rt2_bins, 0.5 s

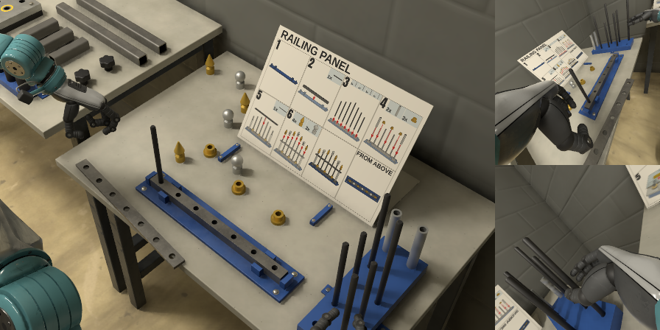R 484 -505 133, 95 30 -8, 30 -95 0, 25, tips 15 27 124, 24 67 126, 6 67 125. L 456 148 171, -15 -21 -97, -82 58 0, 23, tips 17 -20 107, 16 -74 108, 6 -43 74. Base. Camera -44 -760 1117, 51 47 -73, 67 -74 0

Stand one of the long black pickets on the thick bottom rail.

0 129 128 128 128 128 128 216 128 132 128 128 124 128 128 124 128 128 128 128 128 128 128 193 128 128 128 128 128 128 128 128 128 128 128 128
